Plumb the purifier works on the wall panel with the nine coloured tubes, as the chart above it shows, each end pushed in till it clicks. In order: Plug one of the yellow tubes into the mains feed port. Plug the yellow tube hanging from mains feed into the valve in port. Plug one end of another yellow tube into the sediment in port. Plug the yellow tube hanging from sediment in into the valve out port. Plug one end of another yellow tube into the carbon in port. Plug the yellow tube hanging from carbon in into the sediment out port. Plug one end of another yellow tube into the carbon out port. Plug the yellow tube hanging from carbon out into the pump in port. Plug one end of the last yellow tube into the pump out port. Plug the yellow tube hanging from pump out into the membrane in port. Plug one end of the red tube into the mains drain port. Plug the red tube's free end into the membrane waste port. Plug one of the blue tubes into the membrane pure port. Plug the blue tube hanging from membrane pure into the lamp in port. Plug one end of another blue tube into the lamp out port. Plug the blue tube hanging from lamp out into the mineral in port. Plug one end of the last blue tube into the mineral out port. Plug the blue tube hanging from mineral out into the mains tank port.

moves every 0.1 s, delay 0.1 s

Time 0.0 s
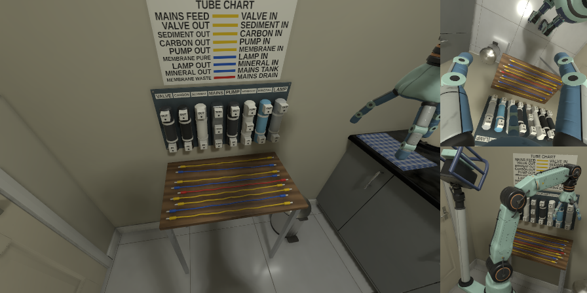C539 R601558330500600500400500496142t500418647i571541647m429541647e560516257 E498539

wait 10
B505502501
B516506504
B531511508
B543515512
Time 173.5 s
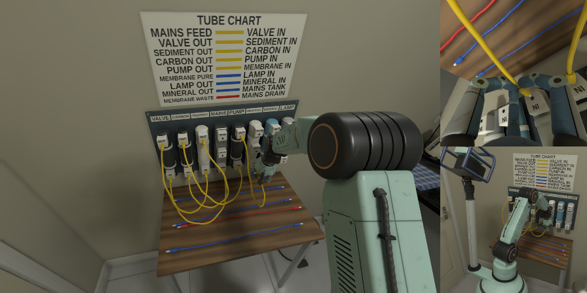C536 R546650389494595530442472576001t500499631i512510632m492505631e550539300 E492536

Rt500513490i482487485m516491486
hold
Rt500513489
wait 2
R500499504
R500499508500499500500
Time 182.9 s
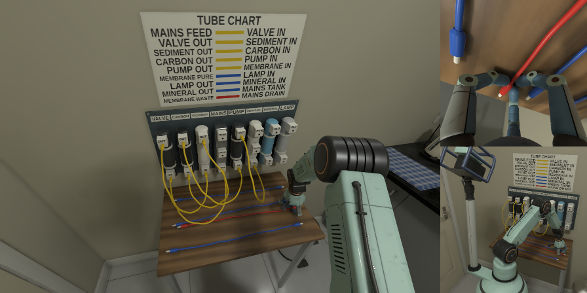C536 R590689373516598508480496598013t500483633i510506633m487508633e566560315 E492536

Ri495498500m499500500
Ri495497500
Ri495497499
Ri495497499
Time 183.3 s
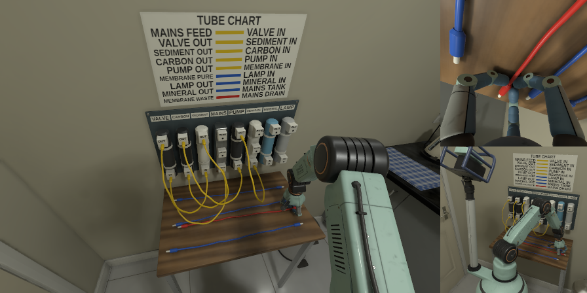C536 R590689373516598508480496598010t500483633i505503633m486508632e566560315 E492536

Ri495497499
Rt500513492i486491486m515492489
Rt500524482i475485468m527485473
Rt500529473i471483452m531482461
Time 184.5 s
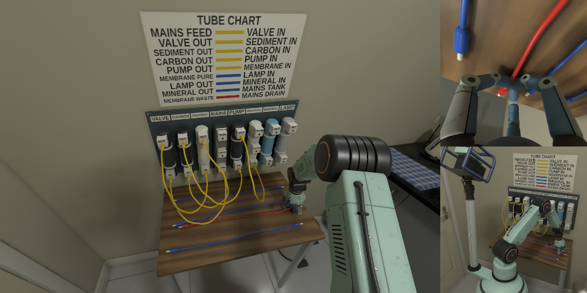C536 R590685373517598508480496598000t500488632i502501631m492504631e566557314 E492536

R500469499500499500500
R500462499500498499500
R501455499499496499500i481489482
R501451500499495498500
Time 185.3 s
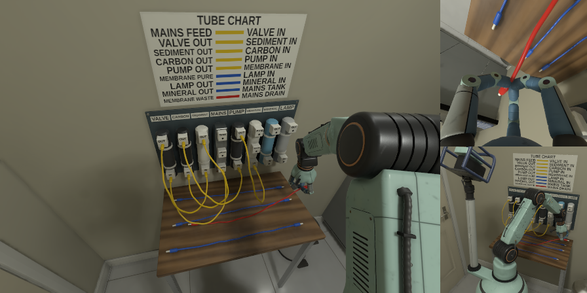C536 R591644374520597510466498594000t500489632i502501632m492505631e561536297 E492536

R503442504499491496500t500525476i470483459m528484465
R503442504499491497500t500527473i469482453m530483460
R503441505499490497500
R503441505499489498500t500527473i468482453
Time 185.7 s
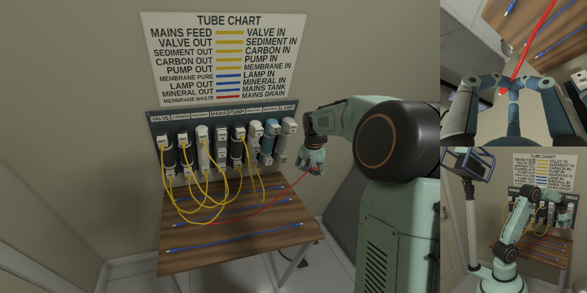C536 R592619376524596512453501588000t500489632i502501631m493504631e559530288 E492536

R503442504500489499500
R504443504500489499500
R504444504500489499500t500527472m530482459
R503449504500489500500
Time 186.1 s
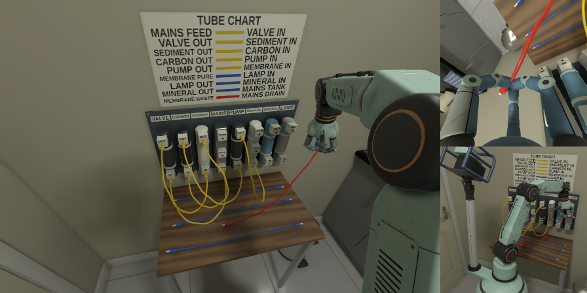C536 R594594378523596516439502579000t500489632i502501632m493504631e559527284 E492536

R503451505500489500500
R503455504500490500500
R502458503499490500500
R502458503500489500500
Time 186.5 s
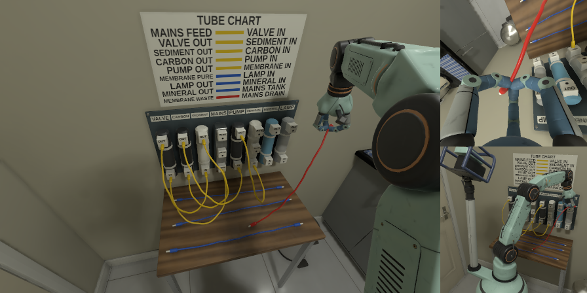C536 R595573380520596519427502568000t500489632i502501632m493504631e561528285 E492536

R502459504500488500500
R501462502500486500500
R496470499500484500500
R488482494500483500500
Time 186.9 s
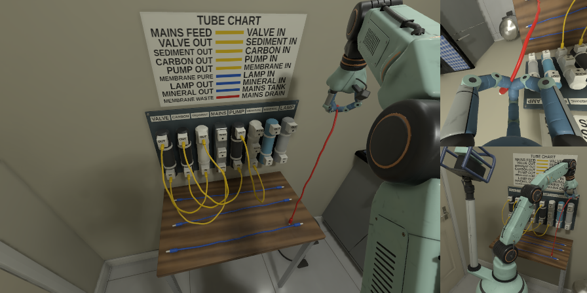C536 R594557380515596523414502551000t500489632i501501632m493504631e563531288 E492536

R479496490500483500500
R470510485500485500500
R463522481500487500500
R459530478500490500500
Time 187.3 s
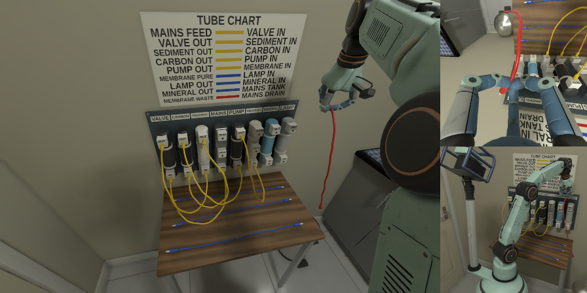C536 R582560375510596526405502530000t500489632i501501632m493504631e557523276 E492536

R458533478499493500500
R457533478499494501500
R456533478500495501500
R456533478500495500500
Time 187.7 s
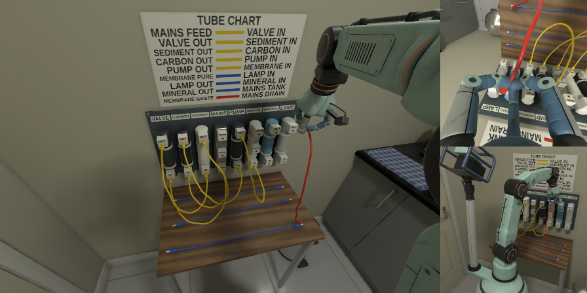C536 R563575365507596527402502521000t500489632i501501632m493504631e551517261 E492536

R456532478499494500500
R455532479499494501500
R454531480500494501500
R454529482500493501500
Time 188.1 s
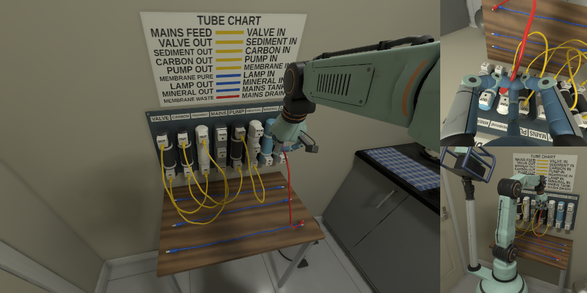C536 R543589356505596527401502512000t500489632i501501632m493504631e549515253 E492536

R452526485499491501500
R452522495499489500500
R453517508500487500500
R457512522500487501500
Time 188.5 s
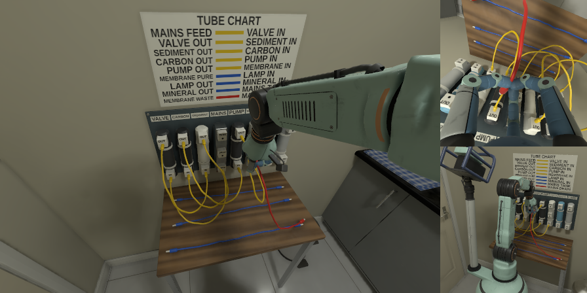C536 R523598353502596528400503496000t500489632i501501632m493504631e548516256 E492536

R462507534499488501500
R467506542499488501500
R473507545500490501500
R479511541501493501500
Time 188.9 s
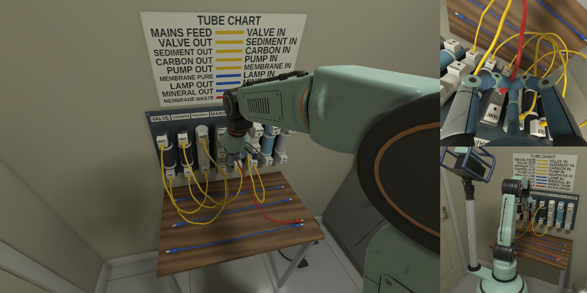C536 R508602370496597526402502480000t500489632i501501632m493504631e540522274 E492536

R486517533501495501500
R491523524
R495527515501499500500
R498528508
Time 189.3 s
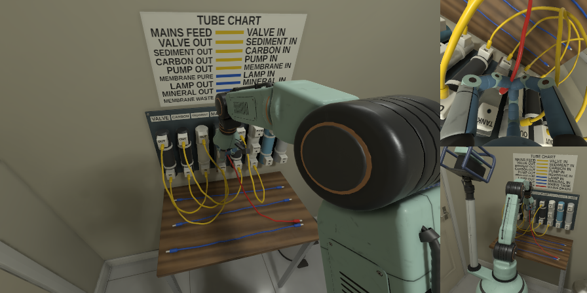C536 R503611380495596526403502475000t500489632i501501632m493504631e536529285 E492536

R500527503
R501525500
R500521499
R500516499
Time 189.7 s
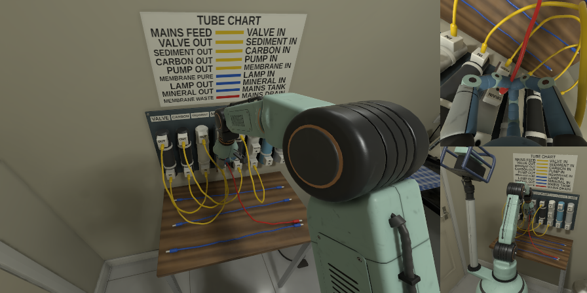C536 R503622381495596527403502475000t500489632i501501632m493504631e535531288 E492536

R500511499
R500506500
hold
hold
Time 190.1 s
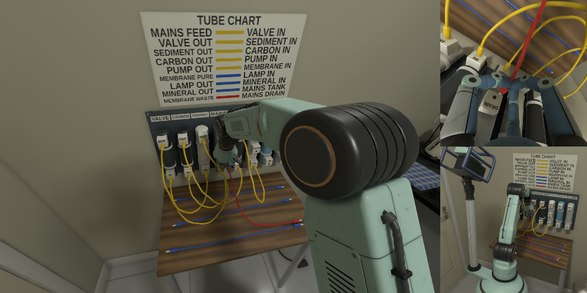C536 R503625381495596527403502475000t500489632i501501632m493504631e535532289 E492536

hold
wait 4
R500499501503502501500
R500499503506505501500
R500499503507506501500
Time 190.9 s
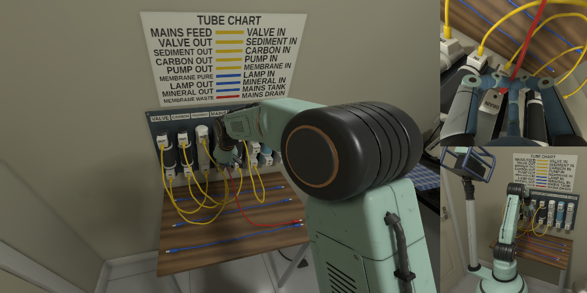C536 R503625382495595531402502478000t500489632i501501632m493504631e535531288 E492536

R499500504506506501500
R499500506504504501500
R499500507
R499500507
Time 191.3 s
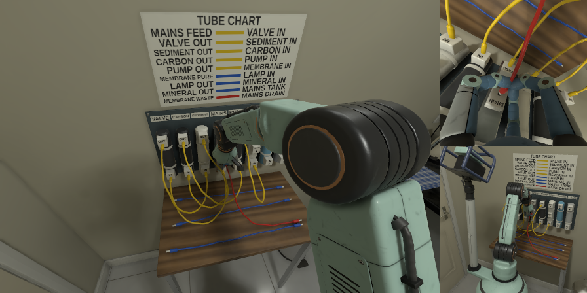C536 R502625384496593537401502484000t500489632i501501632m493504631e535531287 E492536

R499500508
R499500508
R498500509
R498500512
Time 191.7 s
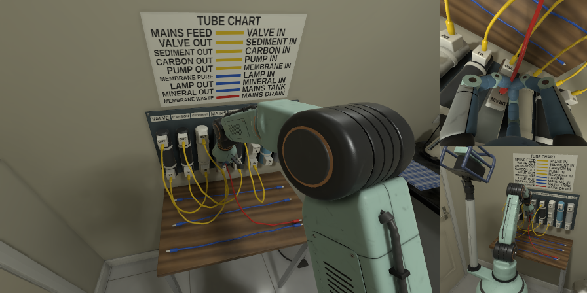C536 R502625388496593537401502484000t500489632i501501632m493504631e534532290 E492536

R498501513
R497499514
R497500515
R498499513
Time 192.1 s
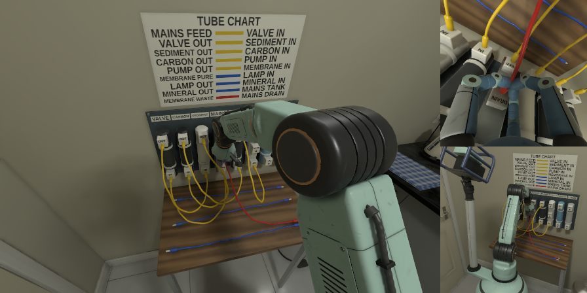C536 R501625390496593536401502485000t500489632i501501632m493504631e533534293 E492536

hold
R499500508
R500500503
R501500499
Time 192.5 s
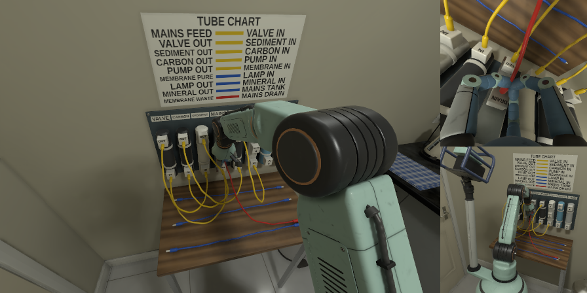C536 R501625389496593537401502485000t500489632i501501632m493504631e534533291 E492536

R501500496
Rm530482458
Rt500526475i470483458m529483463
Rt500527472i469482453m530482458
